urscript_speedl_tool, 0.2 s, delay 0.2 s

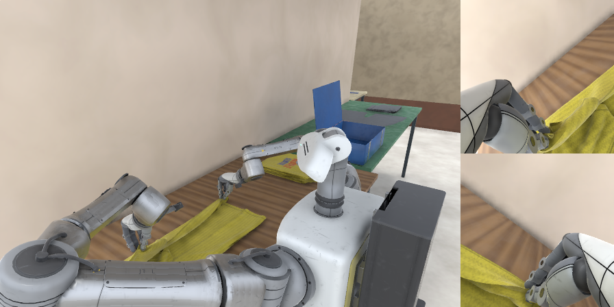R -49 679 1206, -21 96 18, -74 -28 61, 0, tips 17 43 135, 26 55 136, 9 56 136, -11 51 131. L -289 592 757, -7 100 5, 72 9 -69, 0, tips 17 -43 134, 26 -56 136, 6 -54 136, -11 -51 132. Base. Camera 741, -1 36 93, 100 2 0

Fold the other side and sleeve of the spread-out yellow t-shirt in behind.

speedl(in_tool([0.000, 0.000, 0.000, 0.00, 0.00, 0.00]), a=5) # right
rq_move(254) # right
set_thumb([0.000, 0.000, 0.000]) # right
set_index([0.000, 0.000, 0.000]) # right
set_middle([0.000, 0.000, 0.000]) # right
set_ring([0.000, 0.000, 0.000]) # right
speedl(in_tool([0.001, -0.006, 0.000, 0.00, 0.00, 0.00]), a=5) # left
rq_move(255) # left
set_thumb([0.000, 0.000, 0.000]) # left
set_index([0.000, 0.000, 0.000]) # left
set_middle([0.000, 0.000, 0.000]) # left
set_ring([0.000, 0.000, 0.000]) # left
set_base([0.000, 0.000, 0.00])
